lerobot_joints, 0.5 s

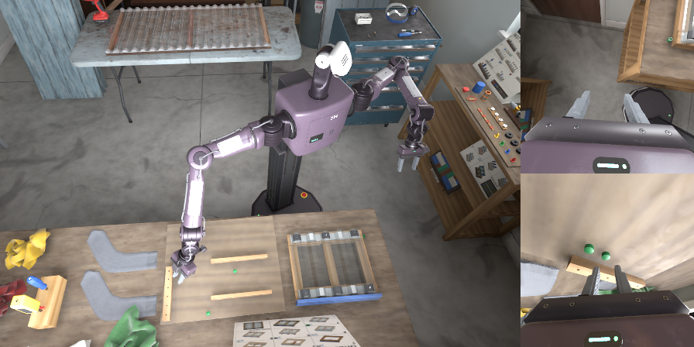R joints 89 95 -130 70 -32 -11 -36, 294 -779 51, 15 -48 -87, 96 29 0, 27. L joints 90 110 -95 132 -64 -5 90, 356 386 204, 35 -11 -93, -34 -94 -1, 62. Torso joints 789. Base. Camera 802 -670 1404, -50 28 -82, 46 89 2
{"right_j1.pos": 88.5, "right_j2.pos": 94.8, "right_j3.pos": -130.2, "right_j4.pos": 70.4, "right_j5.pos": -32.1, "right_j6.pos": -11.1, "right_j7.pos": -36.4, "right_grip.pos": 24, "left_j1.pos": 89.7, "left_j2.pos": 110.4, "left_j3.pos": -95.0, "left_j4.pos": 132.3, "left_j5.pos": -64.0, "left_j6.pos": -4.6, "left_j7.pos": 90.4, "left_grip.pos": 56, "t1.pos": 789.0, "forward.pos": 0.0, "left.pos": 0.0, "turn_left.pos": 0.0}

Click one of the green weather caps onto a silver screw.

{"right_j1.pos": 88.5, "right_j2.pos": 94.9, "right_j3.pos": -130.1, "right_j4.pos": 70.8, "right_j5.pos": -32.3, "right_j6.pos": -11.4, "right_j7.pos": -36.3, "right_grip.pos": 24, "left_j1.pos": 89.7, "left_j2.pos": 110.4, "left_j3.pos": -95.0, "left_j4.pos": 132.3, "left_j5.pos": -64.0, "left_j6.pos": -4.6, "left_j7.pos": 90.4, "left_grip.pos": 56, "t1.pos": 789.0, "forward.pos": 0.1, "left.pos": 0.1, "turn_left.pos": 0.0}
